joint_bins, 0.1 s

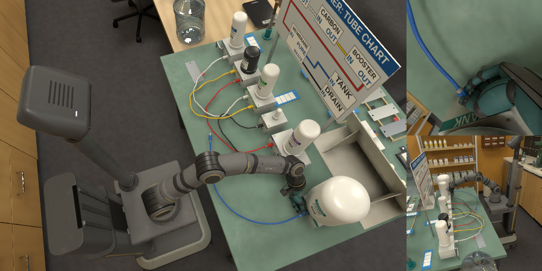R joints -5 43 -20 71 -27 55 -93, 574 -216 44, 17 -95 -26, 1 26 -96, 7, tips 20 31 103, 23 51 105, 7 51 104. Torso joints 391. Base. Camera 162 -207 1043, 14 39 -91, 94 -34 0

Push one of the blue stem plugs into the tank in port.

128 127 128 130 128 127 128 0 128 128 128 128 128 128 128 128 128 128 128 128 128
